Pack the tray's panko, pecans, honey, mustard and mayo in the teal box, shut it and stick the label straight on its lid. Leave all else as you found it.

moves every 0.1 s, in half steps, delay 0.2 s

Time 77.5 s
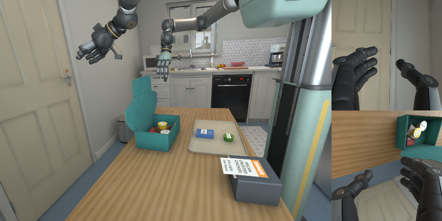C518 R498527487489592464478462410053t500464645i523534647m500534647r477534647e566447554 L419497421417554513482496402035t500527645i523474647m500474647r477474647e511443339

R502518500e496522498 L502520500e500522504
R502530498e496534498 L502534498e500534504
R502544496e496544496 L502544496e500542504
R502548496e496546496 L502546496e500544504
R502540498e496540498 L502540498e500540504
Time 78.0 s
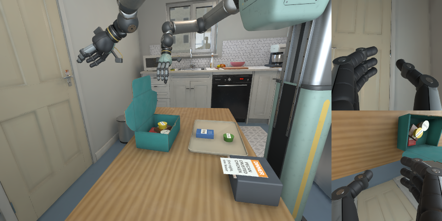C518 R498533487489592464478462410053t500464645i523534647m500534647r477534647e566454553 L419503421417554513482496402035t500527645i523474647m500474647r477474647e511450339

R504538500e496540498 L502538498e500540504
R502532500e496538498 L502532498e500538504
R502534498e496538498 L504532498e500538504
R502532498e496538498 L504532498e498536504
R502538498e496542498 L502538498e498540504
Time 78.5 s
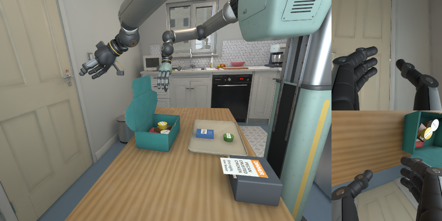C518 R498545487489592463478462410053t500464645i523534647m500534647r477534647e566464553 L419514421417554513482496402035t500527645i523474647m500474647r477474647e511461339

R502538498e496544498 L502538498e500542504
R502536498e496540498 L502536498e500540504
R502534498e496538498 L502532496e500538504
R502526498e496536498 L502526498e498534502
R502512498e496524500 L502512498e498524504
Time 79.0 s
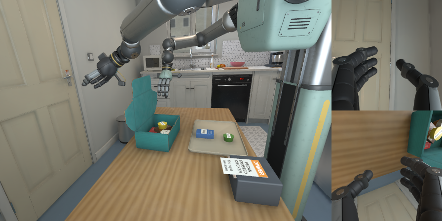C518 R498556487489592464478462410053t500464645i523534647m500534647r477534647e566475553 L419526421417554513482496402035t500527645i523474647m500474647r477474647e511472339

hold
hold
hold
hold
Ri500499500r500499500
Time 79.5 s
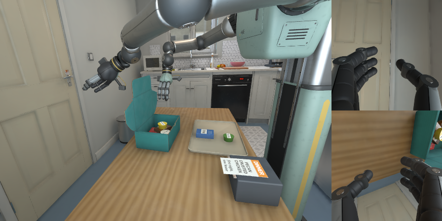C518 R498558487489592464478462410053t500464645i523534647m500534647r477534647e566478554 L419527421417554513482496402035t500527645i523474647m500474647r477474647e511474339

R500496496498496506500t500504500i500496500m500496500r500496500 L506498498502506500500
R500492494496492512500t500505500i500495500m500495500r500495500 L510492498504512500500
R498484490494486518500t500505500i500495500m500495500r500494500 L514484494506520500500
R496478488490480522500t500505500i500494500m500494500r500494500 L520480492506528498500
R494476484488476524500t500502500i500499500m500499500r500499500 L522480490504534498500
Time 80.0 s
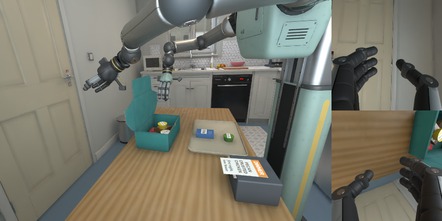C518 R497557486485591461484459410047t500467645i523531647m500531647r477531647e569477555 L420527421418554519476498403035t500527645i523474647m500474647r477474647e512473334

R494474482490476526500t500505499i500497499m500497499r500497499 L522478490504536498500
R492474482490476526500t500502500i500499500m500498500r500499500 L524480488504536498500
R494472482490474526500m500499500 L526482484504536498500
R494472480490474528500t500504499i500497500m500497500r500497500 L526484480504536500500e522482454
R494472476490476528500t500501500i500499500m500499500r500499500 L526484476504536500500e522482458
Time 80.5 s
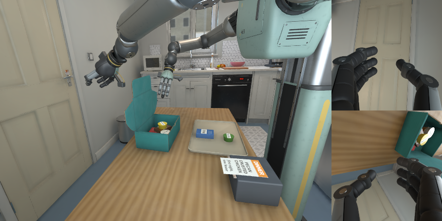C518 R495550481475582448515450415038t500471645i523527647m500527647r477527647e576475558 L426522419429554546447502415035t500527645i523474647m500474647r477474647e517469319

R496472474492476528500 L526486472504536502500e524492460
R496472474492476528500m500501500r500501500 L528492468504536502500
R496472470492476528500 L528498464504536502500
R496472466494476528500 L528500462504534502500
R496472462494476528500 L530502460504534504500
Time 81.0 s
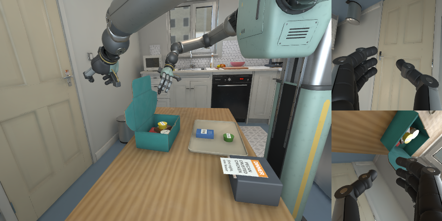C518 R493543475469569435548452426036t500472645i523526647m500526647r477526647e579474559 L434518412449551569421504438035t500527645i523474647m500474647r477474647e524467308

R494470462492476528500 L532504460506536504500
R492470466492476528500 L534508460506536502500
R488470468494476528500 L536510462506536504500
R486470472494478530500 L538508466506536504500
R486470474492478530500 L540508468506536502500
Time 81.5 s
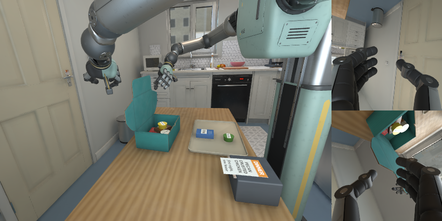C518 R491535465468556423574465443037t500472645i523526647m500526647r477526647e577476558 L443520402473547584405504468035t500527645i523474647m500474647r477474647e528467302

R486470474492478530500 L544506472506536502500
R486470476492480530500 L544506476508534504500
R486470476492482532500 L544504480508536504500
R486472478492484530500 L544502486508536502500
R488476482494488522500 L542498492508532500500
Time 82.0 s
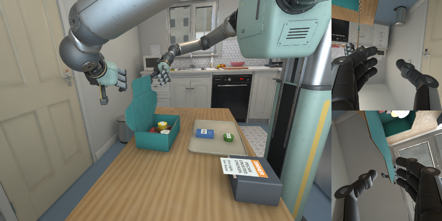C518 R486526458471542414591486462037t500472645i523526647m500526647r477526647e574479556 L454522394501540592400501501035t500527645i523474647m500474647r477474647e528466303

R490480486496492512500 L540498494508530498500
R496488492498494506500 L532496496506524498500
L520496498502516498500
hold
L504498500
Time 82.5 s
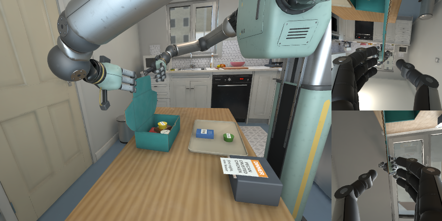C518 R483521454473534410596499471037t500472645i523526647m500526647r477526647e571480555 L464522392526534590404501527035t500527645i523474647m500474647r477474647e523463308

L504500500
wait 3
R502498500
L504498502
hold
L502498500
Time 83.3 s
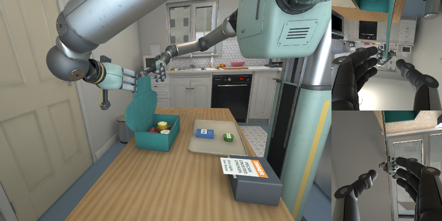C518 R483521454473534410596498471037t500472645i523526647m500526647r477526647e571480555 L465522392528534590404501529035t500527645i523474647m500474647r477474647e523463308

hold
hold
R500502490502500502500t500503500i500496500m500496500r500496500 L506502512t500497500i500504500m500504500r500504500
R498506480t500505500i500495500m500495500r500495500 L510506524500500502500t500495500i500505500m500505500r500505500
R498508476i500495500m500495500r500495500 L510508528i500505500m500505500r500505500
R498508478t500505500i500495500m500495500r500495500 L508506526t500495500i500505500m500505500r500505500
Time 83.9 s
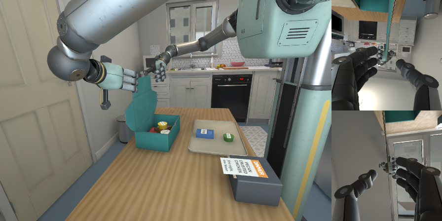C518 R483522452473534410596499471034t500473645i523524647m500525647r477525647e569481554 L465522394528534590404501529033t500526645i523476647m500476647r477476647e523464309

R498508478t500505500i500495500m500495500r500495500 L508506526t500495500i500505500m500505500r500505500
R498506480t500505500i500495500m500495500r500495500 L508506524t500495500i500505500m500505500r500505500
R498504480t500505500i500495500m500495500r500495500 L508506520t500495500i500505500m500505500r500505500
R498504482t500505500i500495500m500495500r500495500 L506504518t500495500i500505500m500505500r500505500
R498506486t500505500i500495500m500495500r500495500 L506504516t500495500i500505500m500505500r500505500
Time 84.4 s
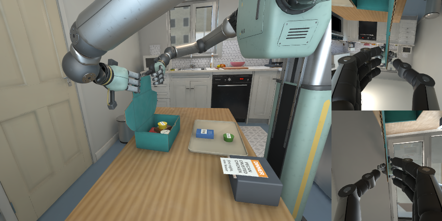C518 R482524447473534410596499471020t500480645i523517647m500518647r477517647e566484552 L467525401528534590404501529019t500519645i523483647m500483647r477483647e522466310

R498504486t500505500i500495500m500495500r500494500 L506504516t500495500i500505500m500505500r500505500
R500502488t500505500i500495500m500495500r500494500 L506502512t500495500i500505500m500505500r500505500
R502500492500500502500t500505500i500495500m500495500r500494500 L506500508500500502500t500495500i500505500m500505500r500505500
R506500496504500512500t500505500i500494500m500495500r500494500 L508500504502500510500t500495500i500505500m500505500r500505500
R512500496506500520500t500505500i500495500m500495500r500495500 L512500498506500520500t500495500i500506500m500506500r500506500
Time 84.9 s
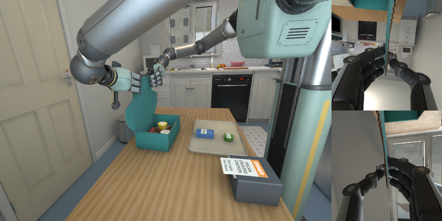C518 R481526443473534410596499471007t500486645i523510647m500511647r477510647e564486550 L468526405527534590404500529005t500513645i523490647m500490647r477490647e522467311

R516500496508500528500t500501499i500499499m500499499r500499499 L516500494508500528500t500498500i500501500
R518502494510500534500t500505497i500497498m500498498r500498498 L518502494510500534500t500496498i500503499m500502499r500502499
R518506494512500536500t500510495i500495497m500496498r500496498e514496508 L516506496512500538500t500491495i500506497m500504497r500502498
R516506496512502538500t500513494i500493497m500495498r500495498 L516506496512500538500t500487494i500509496m500505497r500504497
R516508496510500538500 L516508494510500536500t500488494
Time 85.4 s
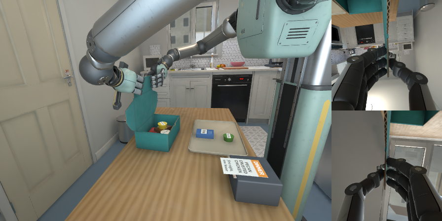C518 R484526442465533413593525472000t500488645i523508647m500506646r477505646e568485552 L471527404520533592407476528000t500511645i523491648m500493647r477495647e527468303

R516510498510500536500i500492497 L514510494510500536500t500487494i500510496m500506497r500505498
R516512498512500536500 L514512494512498538500r500504498e518508482
R516512498512500536500 L514512494512498538500r500503499e520508482
R514514498512500538500 L512514494510500538500
R514516498512500538500 L510516496510500538500
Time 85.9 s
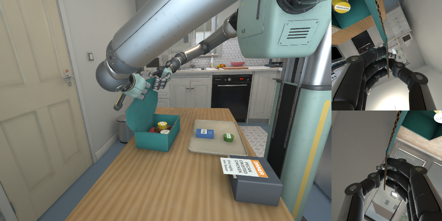C518 R487528440454528416578558476000t500489645i523508647m500505646r477503645e573487554 L475528403508528596422442524000t500510645i523492647m500494646r477496645e534470297

R514518498512500538500 L510516496512500538500
R512518500512500536500 L510516496512500536500
R510518500510500536500 L510516496510498536500
R510518500510500536500 L508516496510498538500
R510520500512500536500 L508518496510500538500
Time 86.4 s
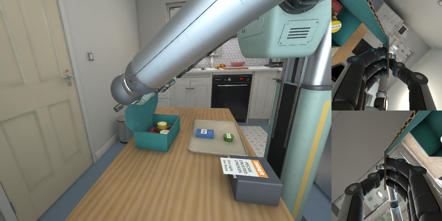C518 R490531439445518418550585485000t500489645i523506646m500505646r477504646e576491553 L478532402500518598450415515000t500510645i523493647m500494646r477495646e537475295

R508520500512500538500 L506518498510500536500
R508520502512500538500i500495498r500495498 L504518498512498536500
R506522502512500538500 L504518498512498538500
R506522502510500536500 L504518498510498538500
R504522502510500536500 L502518500510500538500
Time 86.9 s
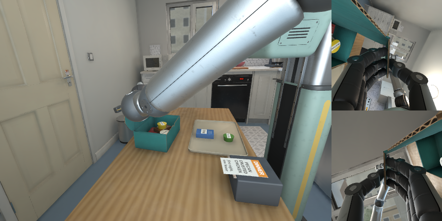C518 R492535439441507420520598494000t500489645i523506646m500505646r477504646e578497551 L480536402495507600479402506000t500510645i523493647m500494646r477495646e539482296

R502522502512500536500 L500516500510500536500
R502522504512500536500 L498516500512498536500
R502522504510500536500e490522484 L498516500512498538500
R500522504510500536500i500497499r500494497 L498516500510500538500
R498522504512500538500 L496516500510500536500
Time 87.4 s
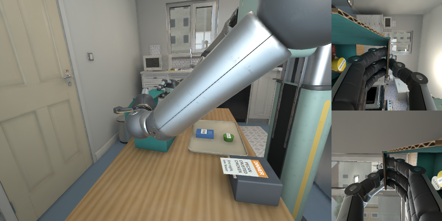C518 R492539439440494420485599504000t500489645i523505646m500505646r477504646e577503547 L480540402495495600514401496000t500510645i523494647m500494646r477494646e538491300

R498522504512500536500 L496514502512498536500
R500520504512500536500 L496514500512498536500
R504520502510500532500 L502512498510500532500
R516516498506500518500 L516508494506498520500
R532512494i500499499r500493496 L532504490
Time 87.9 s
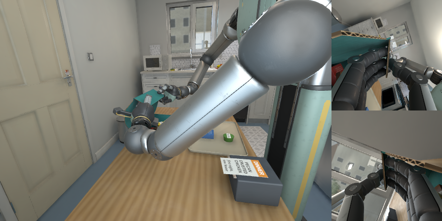C518 R491543439444482419452587514000t500489645i523505646m500505646r477505646e574509542 L479544402499483599547413486000t500510645i523494647m500494646r477494646e537502309

R552516488 L552508486500500498500
R566522483500498496500 L564514481500500494500
R572530483498498492500 L568522481498500492500m500505498r500506497
R572536483496500490500 L568530481498500492500
R564540485496500488500 L558534483498500490500
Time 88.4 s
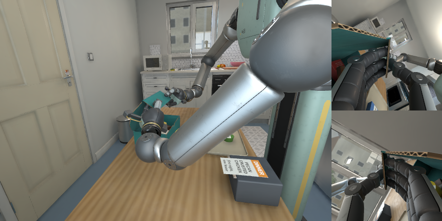C518 R503546435445482419449585515000t500489645i523505646m500505645r477505646e579511542 L491547398499482598550415485000t500509645i523494647m500494646r477494646e543500301

R554540488498498488500t500509496i500498499m500498499r500494497 L550536486498500490500t500490496i500506497m500504499r500504499
R540534492498498490500t500503499i500499500m500499500r500498499 L534528490498500492500t500497499i500502499m500501500r500501500
R526524496498500492500t500499500i500500499m500501500r500501500 L522518494498500492500t500501500i500501500m500500499r500499500
R510504500496500486500i500501500 L506498498496500486500i500499500m500500499e494486496
R496482504494498480500t500499500r500501500 L494476502494500480500t500501500m500499500r500499500
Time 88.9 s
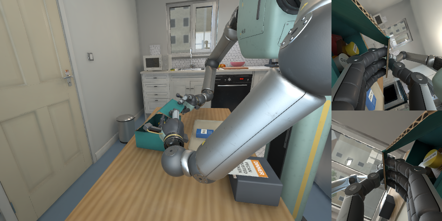C518 R516555432443484419457589513000t500488645i523506646m500506646r477505646e584515541 L504556394497485599543410487000t500510645i523493647m500493647r477493646e548501298

R488468508492498474500i500502501m500502500r500501500 L486464502492502476500t500501500i500499500m500499500
R486464512490500470500t500498499i500504500m500504500r500503500 L482462500492502472500t500503500i500497500m500497500r500497500
R488460520490500468500t500494499i500509500m500509500r500509500 L478458492490500468500t500507500i500492500m500493500r500493500
R490460528490500468500t500490499i500512501m500512501r500513501 L478458484490500466500t500510500i500489500m500490500r500489500
R492458538490500466500t500486499i500514501m500514501r500515501 L476458474490500466500t500512500i500488500m500488500r500488500
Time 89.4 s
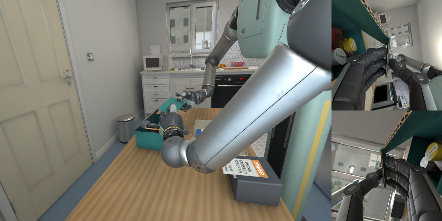C518 R514549434441492420478597506006t500485645i523508646m500508646r477507646e585507547 L501549394495492600522403493004t500513645i523491647m500491646r477491646e546489293

R498462544490500466500t500485499i500513501m500513501r500513501 L476462466490500466500t500512500i500488500m500487500r500487500
R502468540490500472500t500492500i500509500 L480468466492500470500m500491500r500491500
R504478530492500478500t500498500r500505500 L488476472494500478500
R502486516496500488500t500502501 L494488486496500488500
R502494506 L500496496
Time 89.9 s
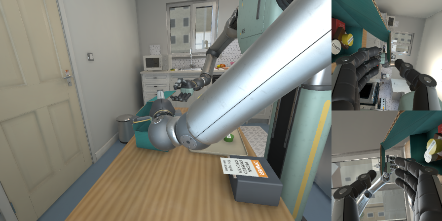C518 R513540444440503420508600497038t500469645i523525647m500525647r477524647e589493555 L494540387494503600491400502033t500526645i523476647m500475647r477475647e550479286

Rt500502500
hold
R502500500500500500500 L500498500
R502504500498500494500 L496500498498500494500
R498508504496502488500 L490502496496500488500
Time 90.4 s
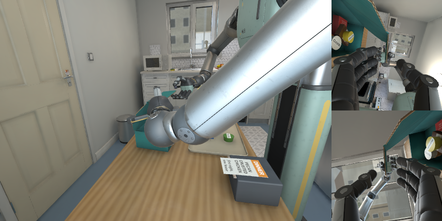C518 R513539445440504420512599496036t500472645i523526647m500526647r477526647e590492556 L494539385494504600488401504036t500528645i523474647m500474647r477474647e550478286

R492512508492504480500 L484504494494500480500
R488516512490504472500e492492502 L478504492490500472500
R484512516490504468500 L474502490488498468500
R480506520490506466500 L474502488488496468500
R480502522490508464500 L476502488490496466500
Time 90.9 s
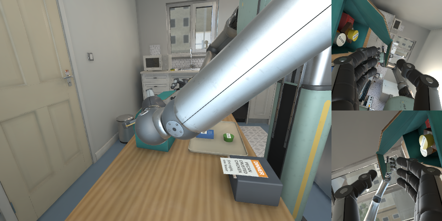C518 R510542448439511421532594488036t500472645i523526647m500526647r477526647e589490556 L488541383495513599467406511036t500528645i523474647m500474647r477474647e548476287

R480496524490508464500 L476500488488496466500
R484498524492508466500 L476502488488494468500
R488498526492510468500 L476500488488492468500
R492498524490510468500 L478500488488492466500
R494500522490510466500 L480496488488492468500
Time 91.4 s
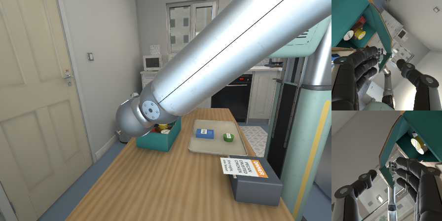C518 R505543454439524425560577476036t500472645i523526647m500526647r477526647e590484559 L481542380496525597438423517036t500528645i523474647m500474647r477474647e546473287

R496502522492512466500 L480496486488492468500
R498504522492512466500 L480498486486490468500
R498504522492514466500 L482502490486490468500
R500506520492514468500 L482506496488490468500
R502506518492514470500 L484512504488488470500
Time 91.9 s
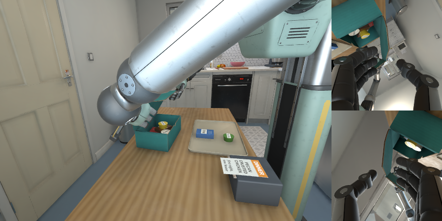C518 R503544461441538429577551463036t500472645i523526647m500526647r477526647e591478560 L475542376498538593416449519036t500528645i523474647m500474647r477474647e543469289

R502504516492512472500 L486518508486488474500
R502502512496510478500 L490516508490492480500
R502502508498506484500 L492510504494496486500
R502500504498504492500 L498504500496498494500
hold
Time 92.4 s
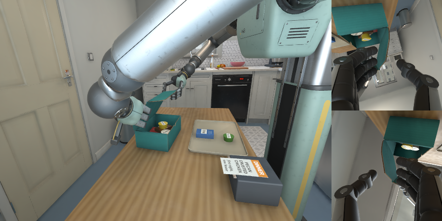C518 R503546465444547432583530452036t500472645i523526647m500526647r477526647e592475561 L471546377500547588406470515036t500528645i523474647m500474647r477474647e538469293

hold
L502498500500500500500
R500500498502498500500t500502500i500498500m500498500r500498500 L502500502t500498500i500503500m500502500r500502500
R494504492504492502500t500505500i500494500m500495500r500494500 L502504510500502500500t500494500i500506500m500505500r500505500
R488508486504486502500 L502508518498502502500
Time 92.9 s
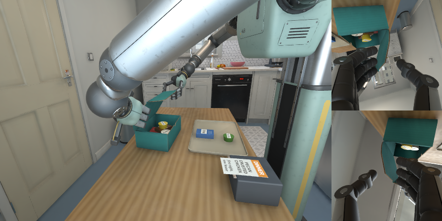C518 R503546465444548433583529452036t500472645i523526647m500526647r477526647e592475561 L471547378499548588405471515036t500528645i523475647m500474647r477474647e538469293

R486510484t500505500i500494500m500495500r500494500 L502510520t500494500i500506500m500505500r500505500
R486510484502496500500t500505500i500494500m500495500r500494500 L504512520t500494500i500507499m500505500r500505500
R490510484t500505500i500494500m500495500r500494500 L504510520t500494500i500506499m500505500r500505500
R490510486t500505500i500494500m500495500r500494500 L504508518t500494500i500506500m500505500r500505500
R492508486t500505500i500494500m500495500r500494500 L504506514500500500500t500494500i500505500m500505500r500505500e488500510
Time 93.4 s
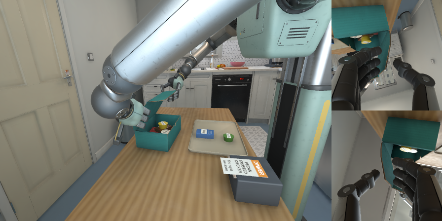C518 R499549461448549430586531458022t500479645i523517647m500519647r477517647e586480559 L471550383500548588406470516020t500520645i523484647m500482647r477481647e536470295

R492506488t500505500i500494500m500495500r500494500 L504508514t500494500i500505500m500505500r500505500
R492506490t500505500i500494500m500495500r500494500 L502506512t500494500i500506500m500505500r500505500
R494506492t500505500i500494500m500494500r500494500 L502506510t500494500i500505500m500505500r500505500
R496504492t500505500i500494500m500494500r500494500 L502504508t500494500i500505500m500505500r500505500
R498502492498502500500t500505500i500495500m500494500 L504502506t500497500i500505500m500505500r500505500
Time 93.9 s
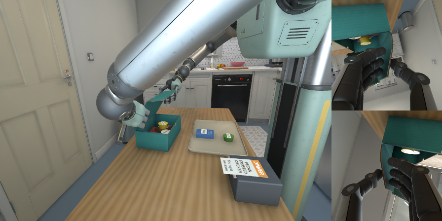C518 R497552458448549430586531458009t500486645i523509647m500512647r477509647e583484557 L472552386500548588406471516006t500512645i523491647m500489647r477488647e534471297

R506504494494510498500t500499500m500494499r500499499 L508502502502494496500t500500499m500505500r500499500
R514506494492520496500t500505498i500497499m500498499r500496498e506506500 L512504500504484494500t500496498i500501499m500501499r500502499
R518508490488526496500t500510495i500496497m500497497r500493496 L516506500506478492500t500490496i500503498m500502498r500504498
R516506490486530496500t500515493i500494496m500495497r500491496 L518506500508474488500t500485493i500505497m500504497r500508497
R516506488486530496500 L520504502510472486500t500484492i500506497m500506497r500509496
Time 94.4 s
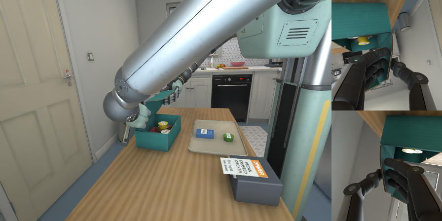C518 R498553456441546434580526446000t500487645i523503646m500505646r477507647e584486557 L473553387493546588404474506000t500510645i523496646m500492646r477489647e538473294

R516504486486530496500r500490496 L522504504510470488500t500485493r500510496
R516504482484530496500i500497499 L522502508510468488500
R514502478482532496500 L522502512512468486500m500506498
R512504476482532496500i500496498 L524502514512470486500
R512504474482530498500 L526504516512470488500
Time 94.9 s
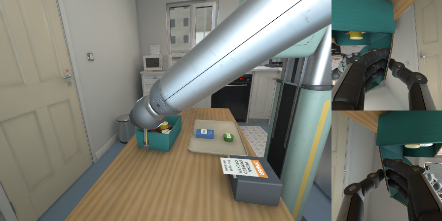C518 R501554452425540447562514423000t500489644i523503645m500505645r477506646e587496554 L478555388473540588404487476000t500509644i523496646m500493646r477490646e548478287

R512504472482530498500i500494497r500493497 L526504520514470488500
R510506468482530498500 L524504522516472488500
R506506466482530500500 L524504526516472488500
R504506466482530500500 L522502528514472488500i500508497r500507498
R502504470482528500500i500492496r500495498e505570430 L520502528514474490500
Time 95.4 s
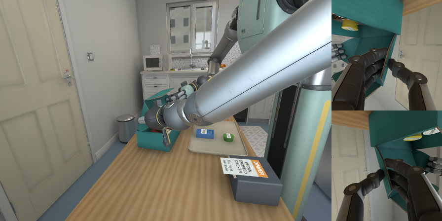C518 R503555446413534465537498407000t500489644i523504646m500505645r477504646e590515542 L483555391453534581414502449000t500509644i523495646m500493646r477491646e555484285

R500504472484524500500e503560434 L516502528514476492500
R500506476488518502500i500489495r500496499 L514502524512482494500i500510495r500506497
R504510482492512502500 L512506518508488496500
R510514488t500512495i500487493m500494497 L514510510
R516522490502498498500t500509497i500490495m500495498r500497499 L516518504t500490496i500509496m500505498r500504499
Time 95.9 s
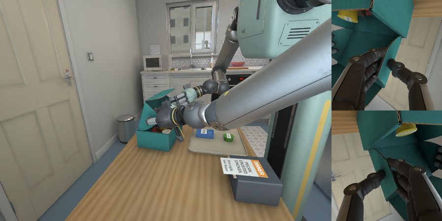C518 R503556441406529480517485402000t500489643i523507647m500506646r477504646e592529526 L486557395439530573427515433000t500508644i523493647m500492646r477492646e556490287

R518528492t500503499i500497498m500498499r500499499 L516524500498504500500t500497499i500504498m500502499r500501500e494504504
R518532494504494498500t500499500i500501500m500501500r500501500 L516528498498508502500t500501500i500500499m500500499r500500501
R514528496504492498500t500499500 L510524498496508502500i500500499m500499500r500499500
R510520500502492498500t500499500i500501500m500501500r500501500 L508516500496506502500t500501500i500500499
R506510500502494500500t500499500m500501500r500501500 L506508500t500501500i500500499m500499500r500499499
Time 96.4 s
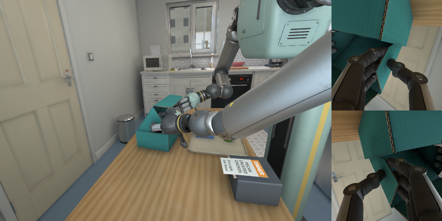C518 R506562440407530478518487403002t500488644i523509648m500507646r477505646e594530526 L490563394440530575425513435001t500510644i523491648m500491646r477491647e556492288

R506500500502496500500t500497500i500503499m500503500r500503500 L506502500498504500500t500503500i500498500m500497500r500497500
R514494496t500492500i500508499m500508500r500509500 L514496496t500508500i500492499m500494500r500493500
R526490494t500487500i500512499m500512500r500514500 L524490492t500512500i500488499m500491500r500490500
R538486492t500483500i500514499m500514500r500516500 L536484484t500516499i500487499m500489500r500488500
R546482498t500485501i500512500m500512501r500514501 L540482478t500514500i500488500m500488500r500488500
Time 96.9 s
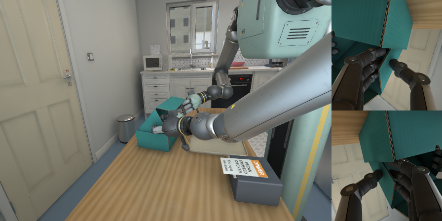C518 R511563439408531476521488403020t500478644i523517647m500516646r477515646e596529527 L494563392442531576424512437016t500518645i523483646m500484647r477484646e558491286

R546484516t500493501r500509500 L528486462t500508500
R540488532t500499500m500504500 L514488452t500503500i500496500
R530492532t500503500i500501500r500502500e512476528 L506492458
R522496522t500504500 L504494472
R510496510 L502496486
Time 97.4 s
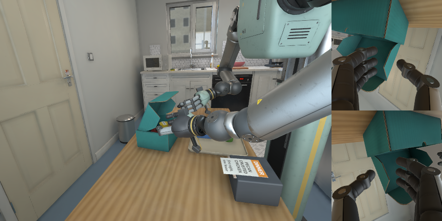C518 R521560444408531476521488403038t500469645i523526647m500525647r477526646e602526532 L499560383442531576424512436036t500528644i523474646m500474647r477474646e566484280

hold
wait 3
R502500502
L500500502
hold
L502498502
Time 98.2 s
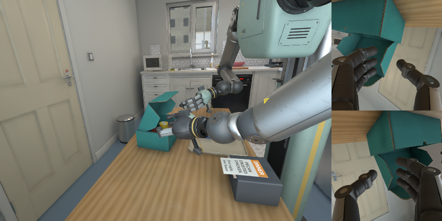C518 R522559445408531476521488403036t500472645i523526647m500526646r477526647e603525533 L499560381442530576424512437036t500528644i523474646m500474647r477474646e567483280

hold
hold
R510504490502498498500t500501500i500498500m500499500r500498500 L486500496500504500500t500502500i500497500m500497500r500498500
R516510474502496496500i500499500r500499500 L464500492502510498500t500504500i500496500m500496500r500496500
R514508448504492494500t500506498i500497499m500497499r500497499 L438498487496518494500
R509504426508490490500t500502500i500498500m500498500r500498500 L420496479488526494500
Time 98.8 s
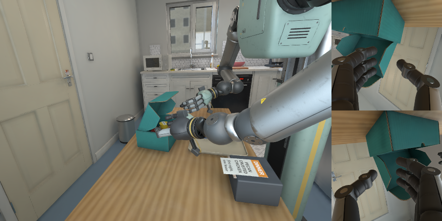C518 R524560442409532475523489403035t500473645i523525647m500525646r477525647e603526531 L495560380445530578422513439039t500529644i523472646m500472647r477472646e565483280

R497498412510488488500t500504500i500497500r500497500e479544436 L410490475482528494500e446474516
R489500410512486486500t500499501i500500501m500500501r500500501e469542430 L412486477480528494500
R493520418514484484500t500502500i500499500m500499500r500499500e469534434 L410476477480530494500
R501544434514484482500t500499500i500501500 L416464479480532496500
R504560470514486484500i500500499 L434442491482532496500
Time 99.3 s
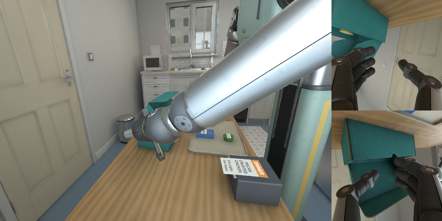C518 R523563419417546469533495406030t500476645i523523647m500524647r477523647e598537514 L471558374468545584409511460044t500532644i523470647m500470647r477470646e551477285

R504564504514488486500i500501500 L456426504482530496500
R492544518508492490500i500500501 L494420526480530498500
R480516516502496496500i500500501 L532428546478528498500
R484502510i500499500 L551440556476528496500
R496498504 L557454559476528496500
